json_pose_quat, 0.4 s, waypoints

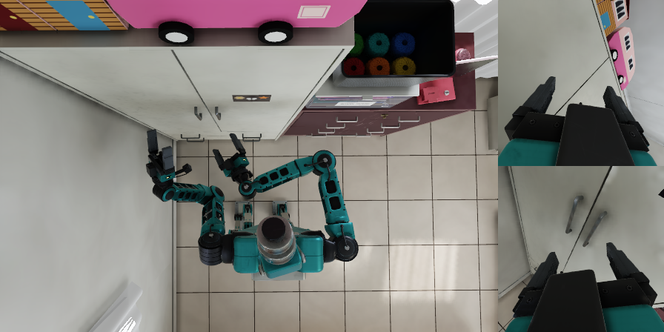R 424 190 1096, 84 43 -33, 54 -68 50, 94. L 407 372 1357, 75 -11 65, -57 -60 56, 94. Camera 303 100 2290, 3 0 -100, -1 -100 0
{"right": {"position": [0.424, 0.190, 1.096], "rotation": [0.025, 0.710, 0.400, 0.580], "gripper": 0.094}, "left": {"position": [0.407, 0.372, 1.357], "rotation": [0.422, 0.393, 0.139, 0.805], "gripper": 0.094}}

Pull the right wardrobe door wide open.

{"right": {"position": [0.426, 0.204, 1.068], "rotation": [-0.061, 0.781, 0.177, 0.596]}, "left": {"position": [0.418, 0.330, 1.245], "rotation": [0.303, 0.541, -0.065, 0.781]}}
